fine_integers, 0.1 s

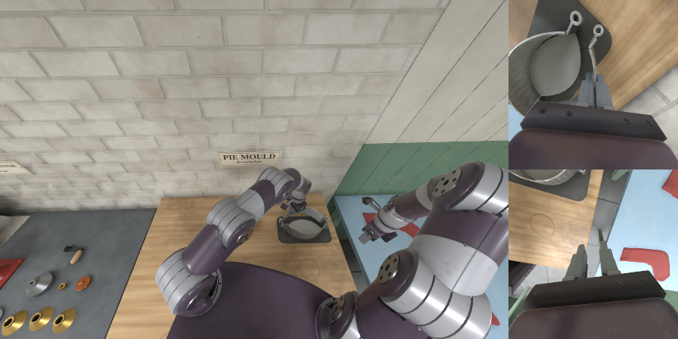R 368 -342 1047, -1 0 -100, 64 -77 0, 26. L 497 -68 910, -1 2 -100, 75 66 0, 7. Base. Camera 21 16 1709, 66 17 -74, 24 -97 0
36809,-34166,104679,-29529,-10629,67,2593,49651,-6800,90998,-12968,-28462,-184,695,0,0,0

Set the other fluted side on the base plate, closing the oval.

36791,-34115,104699,-29525,-10626,67,2593,49805,-7291,90765,-12995,-28551,-81,16,8,1,3
